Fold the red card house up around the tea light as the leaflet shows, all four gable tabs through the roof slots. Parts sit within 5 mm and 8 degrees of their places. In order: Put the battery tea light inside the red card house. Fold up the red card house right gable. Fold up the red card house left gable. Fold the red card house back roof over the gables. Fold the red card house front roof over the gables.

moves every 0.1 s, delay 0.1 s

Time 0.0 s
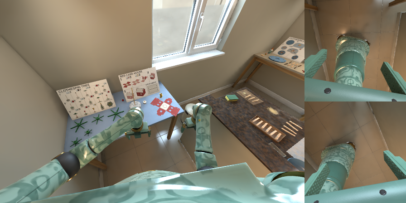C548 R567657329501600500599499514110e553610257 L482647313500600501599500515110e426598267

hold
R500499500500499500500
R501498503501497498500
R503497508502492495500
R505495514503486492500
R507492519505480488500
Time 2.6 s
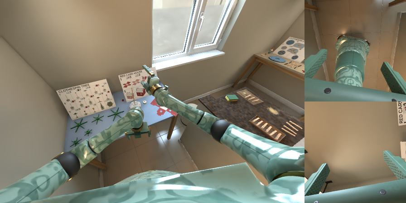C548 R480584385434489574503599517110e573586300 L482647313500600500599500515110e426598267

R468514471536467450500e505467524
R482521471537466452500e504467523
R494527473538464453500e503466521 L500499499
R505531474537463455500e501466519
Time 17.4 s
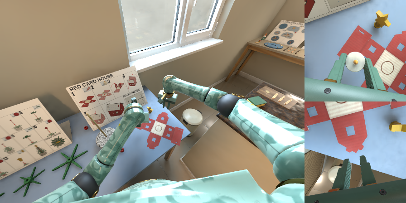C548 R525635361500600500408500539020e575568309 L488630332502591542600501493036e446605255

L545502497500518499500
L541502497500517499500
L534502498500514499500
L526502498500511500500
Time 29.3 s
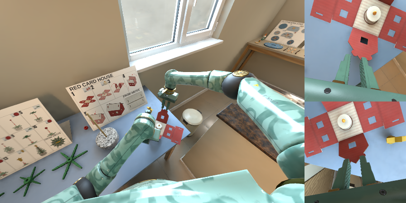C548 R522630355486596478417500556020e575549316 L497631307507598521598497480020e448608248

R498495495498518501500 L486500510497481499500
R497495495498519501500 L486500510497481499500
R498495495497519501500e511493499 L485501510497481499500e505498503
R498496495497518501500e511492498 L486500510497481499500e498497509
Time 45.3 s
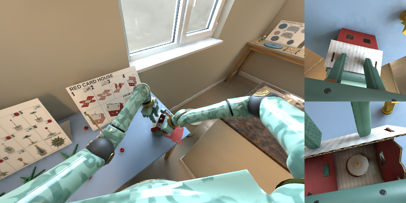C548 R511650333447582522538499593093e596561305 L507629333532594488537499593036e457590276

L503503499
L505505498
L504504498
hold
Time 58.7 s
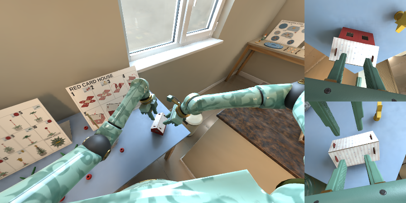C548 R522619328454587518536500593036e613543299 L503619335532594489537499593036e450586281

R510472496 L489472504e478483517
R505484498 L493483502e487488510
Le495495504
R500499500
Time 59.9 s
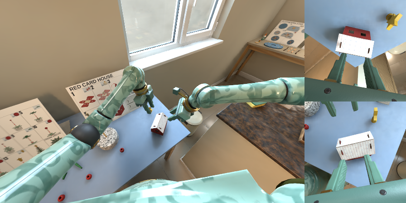C548 R525610327454587518536500593036e616539296 L500609336532594488537499593036e444581285

done
